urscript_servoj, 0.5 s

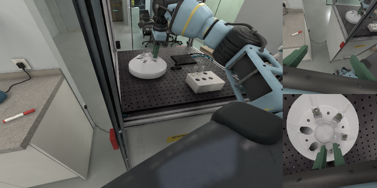R joints 115 43 -85 63 -89 99 -47, 587 -381 1189, 13 2 -99, 91 -39 11, 18. L joints 59 111 24 117 -35 86 10, 196 310 1459, 61 -47 -63, -61 -79 -1, 110. Torso joints 500. Base. Head -29 42. Camera 110 -40 1431, 65 -35 -67, -48 -88 0
servoj([2.0098, 0.7587, -1.4902, 1.0990, -1.5500, 1.7335, -0.8182]) # right
rq_move(213) # right
servoj([1.0291, 1.9414, 0.4244, 2.0495, -0.6129, 1.4986, 0.1776]) # left
rq_move(0) # left
set_torso([0.500])
set_base([0.000, 0.000, 0.0000])
set_head([-0.4980, 0.7396])

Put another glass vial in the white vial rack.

servoj([2.0449, 0.6820, -1.4820, 1.0330, -1.5456, 1.7704, -0.8046]) # right
rq_move(227) # right
servoj([1.0295, 1.9406, 0.4238, 2.0493, -0.6135, 1.4991, 0.1775]) # left
set_base([0.000, 0.000, -0.0001])
